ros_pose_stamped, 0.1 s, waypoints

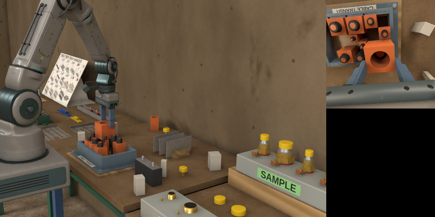R 444 169 130, 0 0 -100, -2 100 0, 59. Base. Camera -293 -1347 629, 53 81 -26, 84 -55 1
pose: {position: {x: 0.4445, y: 0.1691, z: 0.1299}, orientation: {x: -0.008, y: 1.000, z: 0.001, w: 0.001}}
gripper: {position: 0.0588}
base: {forward: 0.0000, left: 0.0000, turn_left: 0.000}

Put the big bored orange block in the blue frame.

pose: {position: {x: 0.4445, y: 0.1692, z: 0.1118}, orientation: {x: -0.006, y: 1.000, z: -0.003, w: 0.005}}
gripper: {position: 0.0487}
base: {forward: 0.0000, left: 0.0000, turn_left: 0.001}
